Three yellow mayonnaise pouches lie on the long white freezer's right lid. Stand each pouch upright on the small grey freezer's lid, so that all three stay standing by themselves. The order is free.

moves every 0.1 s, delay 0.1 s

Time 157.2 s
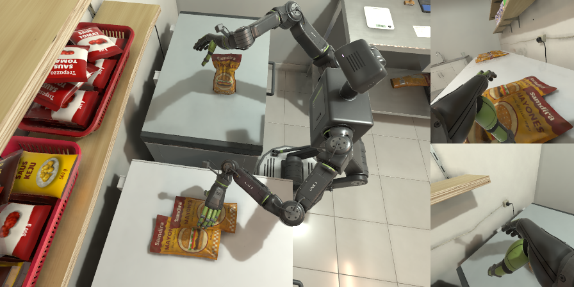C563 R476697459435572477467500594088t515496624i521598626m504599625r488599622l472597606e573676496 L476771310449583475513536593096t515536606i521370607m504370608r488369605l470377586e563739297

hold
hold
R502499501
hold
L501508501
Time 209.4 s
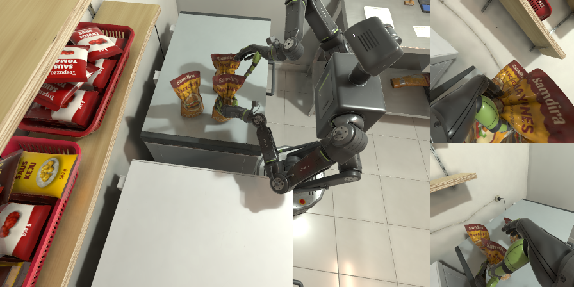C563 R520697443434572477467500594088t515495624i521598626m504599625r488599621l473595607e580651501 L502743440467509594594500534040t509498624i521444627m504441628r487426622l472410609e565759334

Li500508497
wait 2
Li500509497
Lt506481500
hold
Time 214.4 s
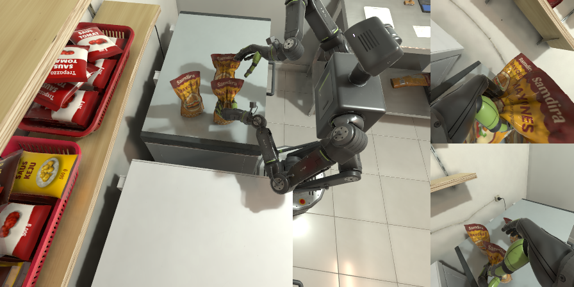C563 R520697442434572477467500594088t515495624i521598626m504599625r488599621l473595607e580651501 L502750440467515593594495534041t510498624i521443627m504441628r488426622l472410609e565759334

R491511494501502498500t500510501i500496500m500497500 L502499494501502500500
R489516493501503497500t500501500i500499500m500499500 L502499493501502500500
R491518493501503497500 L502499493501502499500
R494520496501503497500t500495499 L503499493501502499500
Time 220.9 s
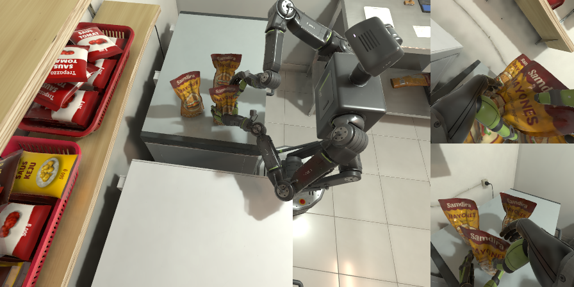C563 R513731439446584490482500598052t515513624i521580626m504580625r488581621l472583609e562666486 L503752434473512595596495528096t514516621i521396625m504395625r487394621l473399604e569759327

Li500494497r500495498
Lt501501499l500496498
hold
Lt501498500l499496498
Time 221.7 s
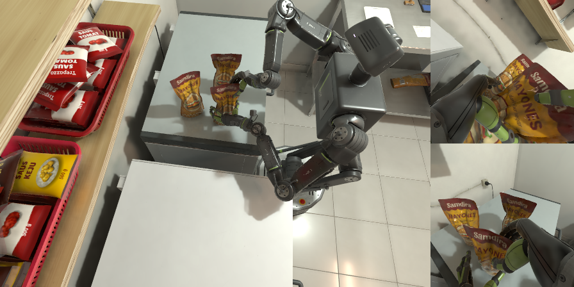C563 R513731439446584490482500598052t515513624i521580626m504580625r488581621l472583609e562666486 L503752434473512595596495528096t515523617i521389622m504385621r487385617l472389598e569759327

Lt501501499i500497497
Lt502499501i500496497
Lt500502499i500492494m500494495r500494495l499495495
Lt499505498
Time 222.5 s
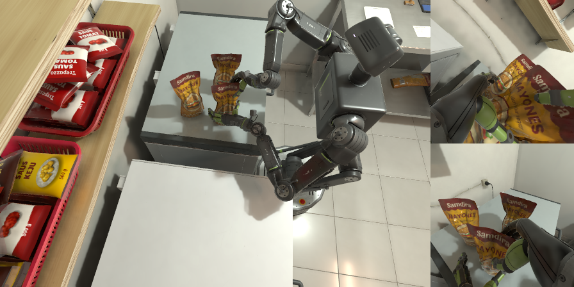C563 R513731439446584490482500598052t515513624i521580626m504580625r488581621l472583609e562666486 L503752434473512595596495528096t515530613i521377613m504377614r487376610l472383592e569759327

Lt500504496l499496495
Lt500503496l499496496
hold
hold
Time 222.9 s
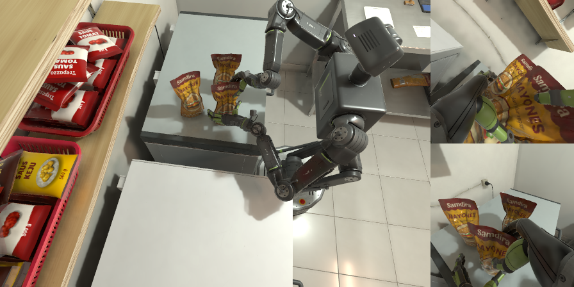C563 R513731439446584490482500598052t515513624i521580626m504580625r488581621l472583609e562666486 L503752434473512595596495528096t515535608i521371608m503371609r487370605l470378587e569759327

Lt500501499i500499499m501499499r500499499l499498498
hold
hold
hold
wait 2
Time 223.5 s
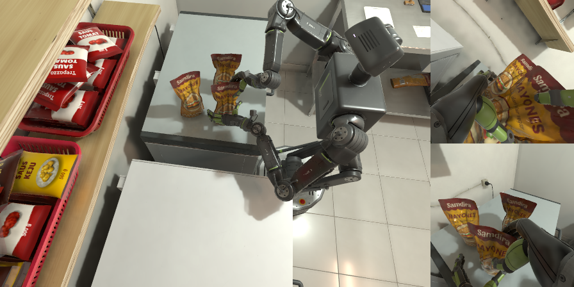C563 R513731439446584490482500598052t515513624i521580626m504580625r488581621l472583609e562666486 L503752434473512595596495528096t515536606i521370607m504370608r487369604l469375584e569759327

hold
hold
R501500501 L501499501
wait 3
Rt500496500i500504500m500504500r500504500l500504500 L503499496499500500500
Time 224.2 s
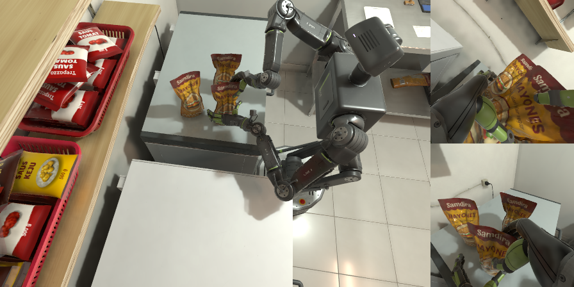C563 R513732439446584490482500598052t515513624i521580626m504580625r488581621l472583609e562667486 L503752434473512595596495528096t515536606i521370607m504370608r487369604l469375584e569759327

Rt500494500i500506500m500506500r500506500l500505500 L504498491497499500500
Rt500492500i500508500m500508500r500508500l501505500 L505497486495497500500
Rt500495500i500505500m500505500r500505500l501503500 L507496482494496500500
Rt500493500i500507500m500507500r500507500l501504499 L507495479493495500500
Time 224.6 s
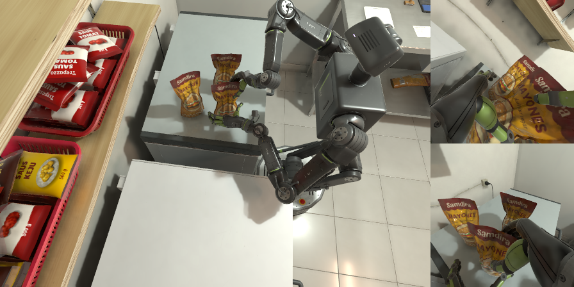C563 R513732439446584490482500598065t515507624i521587626m504587625r488587621l472589609e562667486 L505751429470517594595496531096t515536606i521370607m504370608r487369604l469375584e569757324

L507493477493495500500
Rt500491500i500508500m500508500r500508500l500507498 L507492477493495500500
Rt500494500l499506498 L506491477492495500500
L506489478492495500500e497486485
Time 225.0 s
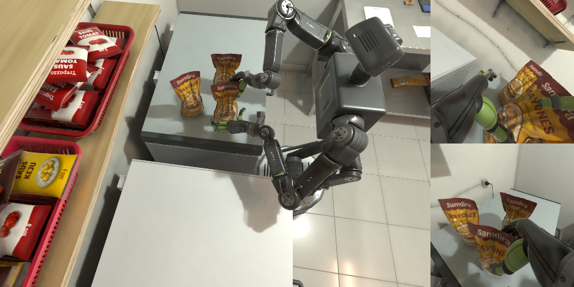C563 R513731439446584490482500598081t515499624i521595626m504594625r488595621l473595607e562667486 L507749418463528589592500539096t515536606i521370607m504370608r487369604l469375584e571754316

L505488479492495500500
L505487481493495500500
L504488484494496500500
L502493491
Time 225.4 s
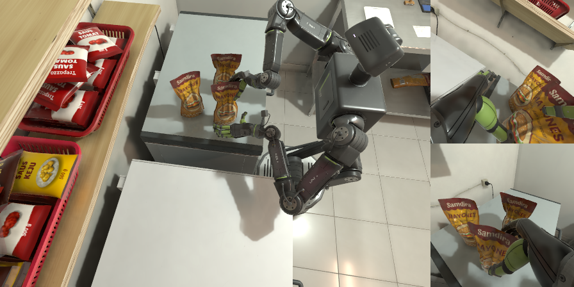C563 R513731439446584490482500598085t515497624i521597626m504597625r488597621l472597606e562667486 L509745409456537582589504545096t515536606i521370607m504370608r487369604l469375584e570749311

L501497498
hold
hold
R502494502t500496500i500504500m500505500r500505500l500504498 L500497493498497499500
R503489502 L499495484496494498500
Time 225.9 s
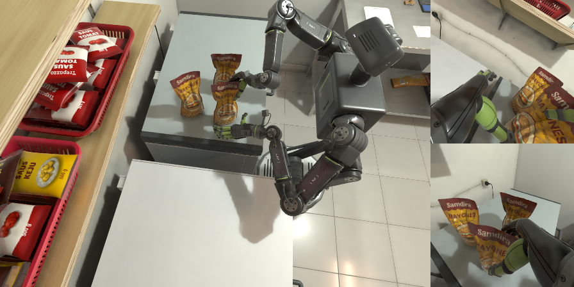C563 R513731439446584490482500598085t515497624i521597626m504597625r488597621l472597606e562667486 L509744407456539581589505546096t515536606i521370607m504370608r487369604l469375584e570747309

R505482501 L497494476494492496500e496487491
R506476501r500501500 L495492470492490495500e495483490
R506472502e512480502 L493491467491489495500e495484491
R506470503e518472500 L491491467492488494500e495485493
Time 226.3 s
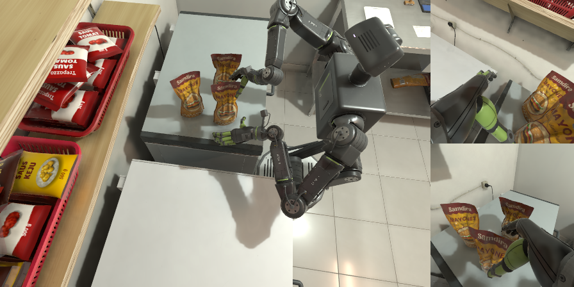C563 R514724439446584490482500598094t515493624i521601626m504601625r487602621l472601604e564663488 L507742397449548571583505556096t515536606i521370607m504370608r487369604l469375584e569742306

R507466503e518475501 L490490467492488494500
R507465505t500503500i500497500m500497500r500497500l500498501e516482505 L489489468491488494500
R506470514500501501500t500506501i500499500m500499500 L487490469491489494500
R506474524499502502500t500502500i500499499m500498500e521486517 L486490472492489495500
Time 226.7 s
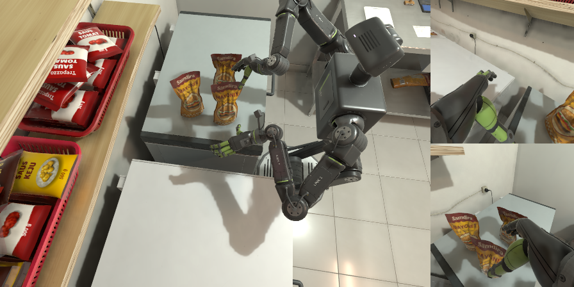C563 R517710440446584491482500598092t515493624i521600626m504601625r487601621l472601604e572652489 L502739381443561555572506569096t515536606i521370607m504370608r487369604l469375584e566736303

R507480532499503502500t500505501i500499500m500498500e526485520 L488491478493491496500
R508484537500503502500t500510501i500495501m500497500e525491525 L492493485495493497500
R508486539500503503500t500498500i500499500m500499500 L497496492
R507487540500503503500i500501499 L500498498499499499500
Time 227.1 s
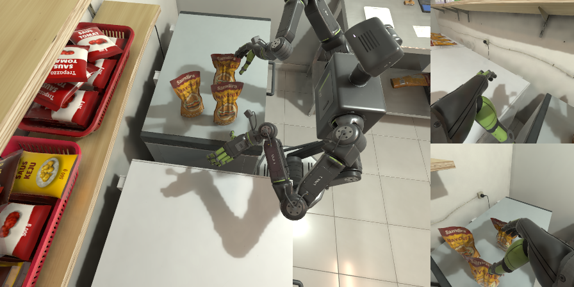C563 R519701453443582492486500599083t515500625i521598626m504598625r487599621l472599605e582647498 L496736370441570540563509577096t515536606i521370607m504370608r487369604l469375584e563732303

R507489540500504502500 L501499500
R508490539500504502500
R508491540500503503500
R508491540500503503500e525509526
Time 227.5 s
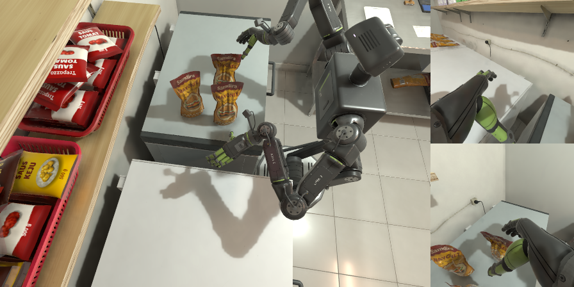C563 R521696471440580495491500600088t515495625i521598625m504598625r487599621l472599605e592650512 L495736369441571539562509578096t515536606i521370607m504370608r487369604l469375584e563731303

R508491540500504503500
R507491539500504503500
R506493531
R505495522500502501500
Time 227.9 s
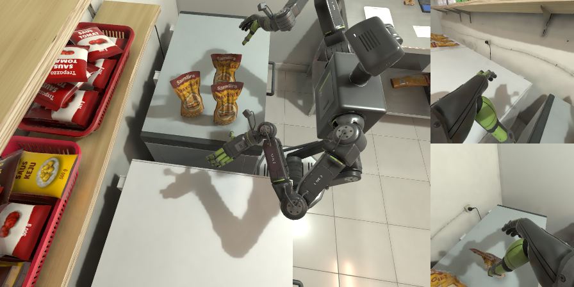C563 R524693489436577497496500600088t515495625i521599625m504598625r487599621l472599605e603655523 L496736369441571539562509578096t515536606i521370607m504370608r487369604l469375584e563731303

R503497511
hold
hold
R501499499
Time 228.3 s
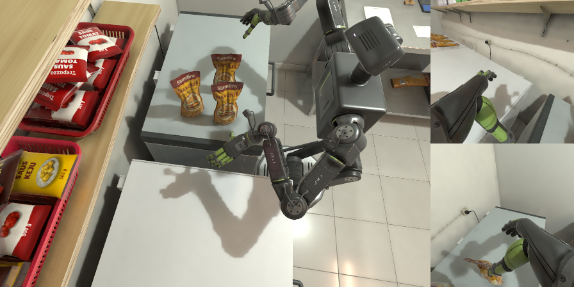C563 R525691495436576498497500600088t515495625i521599625m504598625r487599621l472599605e607658527 L496736369441571539562509578096t515536606i521370607m504370608r487369604l469375584e563731303

hold
hold
hold
hold
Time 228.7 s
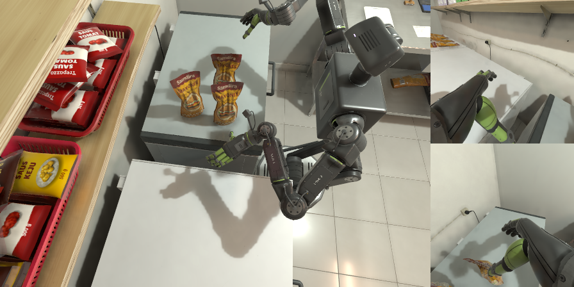C563 R525691495436576498498500600088t515495625i521599625m504598625r487599621l472599605e607658527 L495736369441571539562509578096t515536606i521370607m504370608r487369604l469375584e563731303

hold
hold
hold
hold
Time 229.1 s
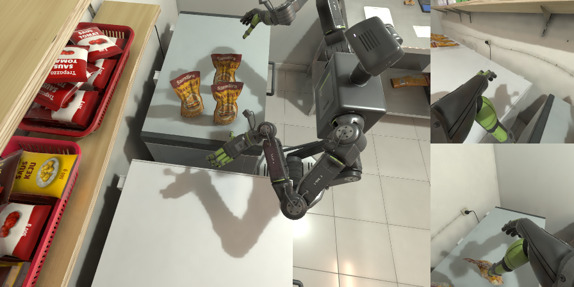C563 R525692495436576498498500600088t515495625i521599625m504598625r487599621l472599605e607658527 L495736369441571539562509578096t515536606i521370607m504370608r487369604l469375584e563731303

done
